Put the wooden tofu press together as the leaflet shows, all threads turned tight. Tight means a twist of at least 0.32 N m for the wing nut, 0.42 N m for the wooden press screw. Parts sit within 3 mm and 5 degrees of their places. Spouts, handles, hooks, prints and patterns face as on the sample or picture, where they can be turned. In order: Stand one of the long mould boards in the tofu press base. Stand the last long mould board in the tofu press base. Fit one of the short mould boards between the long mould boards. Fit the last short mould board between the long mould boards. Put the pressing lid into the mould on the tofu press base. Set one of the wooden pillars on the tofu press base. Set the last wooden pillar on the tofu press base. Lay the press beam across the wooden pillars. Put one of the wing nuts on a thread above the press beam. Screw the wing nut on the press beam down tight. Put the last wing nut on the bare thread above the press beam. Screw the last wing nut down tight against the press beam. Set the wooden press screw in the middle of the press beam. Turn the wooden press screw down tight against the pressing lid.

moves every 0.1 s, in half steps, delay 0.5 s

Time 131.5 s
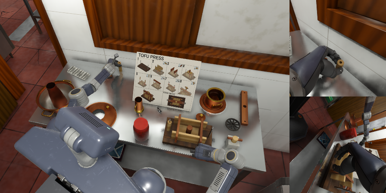C552 R567767360505591542402496521021t515529624i524565626m507565625r490541565l479539559e556752278 L443776542552568551570500429018t515470625i523436626m506437625r490460561l479461555e402730426

R462488559500484500500e525482549 L498452496
R454484573500482500500e529476562 L499458497
R450484580500480500500e529476574 L498470499r499499499l500499499
R447484581500478500500e525474581 L498484499
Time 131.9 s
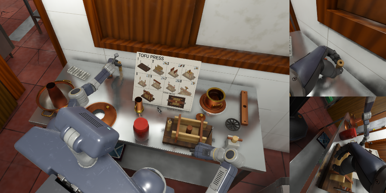C552 R566766362505591542402496520021t515529624i524565626m507565625r490541565l479539559e556751278 L443774542552568551570500429018t515470625i524437625m506437625r490460559l479460553e402730426

R447482581502478501500e519472584
R453482575503480499500
R459486564503484499500
R469490547502488501500 L498498495
